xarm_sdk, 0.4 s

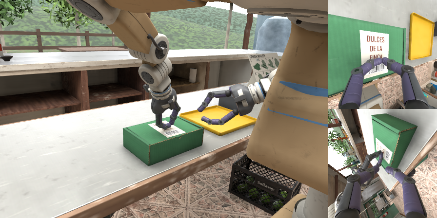R 384 -62 946, 71 50 -50, -57 0 -82, 14, tips 0 -15 146, 0 15 147. L 481 -9 892, 26 -48 -83, 0 -86 50, 0, tips 0 6 144, 0 -7 144. Base. Camera -56 458 1183, 73 -60 -32, -62 -78 4
right.set_servo_cartesian([384.4, -62.4, 946.2, -121.1, 16.7, -64.5])
right.set_gripper_position(93)
right.move_thumb(0.0, -15.5, 146.4)
right.move_index(0.0, 15.0, 146.8)
left.set_servo_cartesian([481.0, -9.2, 891.6, 148.9, -13.2, 7.9])
left.set_gripper_position(0)
left.move_thumb(0.0, 5.9, 143.9)
left.move_index(0.0, -7.4, 143.6)
base.move(0.0, 0.0, 0.0)

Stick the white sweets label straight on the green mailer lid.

right.set_servo_cartesian([384.6, -62.3, 945.8, -121.2, 16.7, -64.4])
right.move_index(0.0, 15.6, 147.1)
left.set_servo_cartesian([476.8, -9.2, 886.7, 149.0, -13.1, 7.8])
left.move_thumb(0.0, 7.8, 144.7)
left.move_index(0.0, -9.7, 144.5)
base.move(0.1, -0.1, 0.0)
